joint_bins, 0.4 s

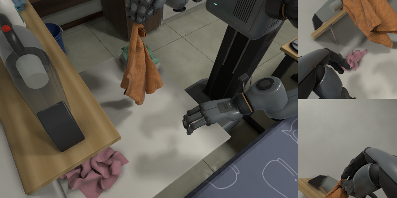R joints 61 51 -56 130 -8 -69 80, 568 23 1174, 79 26 -55, 52 17 84, 0, tips 18 42 122, 24 57 124, 6 56 124, -13 52 120. L joints 41 108 -73 128 -23 -7 114, 506 254 899, 29 -15 -94, -86 39 -33, 70, tips 17 -4 124, 28 -90 125, 6 -90 125, -17 -91 121. Torso joints 583. Base. Camera 827 426 1496, -33 -47 -82, -81 58 0

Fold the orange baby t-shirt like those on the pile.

137 128 134 126 135 134 127 0 128 128 128 128 128 128 128 128 128 128 128 128 128 128 128 128 128 128 128 185 128 128 128 128 128 128 128 128 128 128 128 128 128 128 128 128
